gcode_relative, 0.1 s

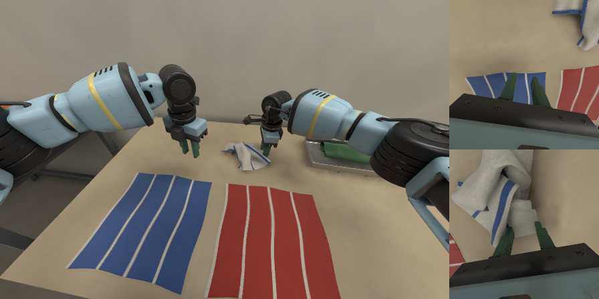R 647 -161 864, 0 1 -100, 100 -7 0, 44. L 550 107 959, 0 0 -100, -45 -90 0, 30. Base. Head 0 43. Camera 206 0 1289, 73 0 -68, 0 -100 0

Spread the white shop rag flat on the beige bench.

T1 G91 G1 X-0.2 Y-0.2 Z-1.1
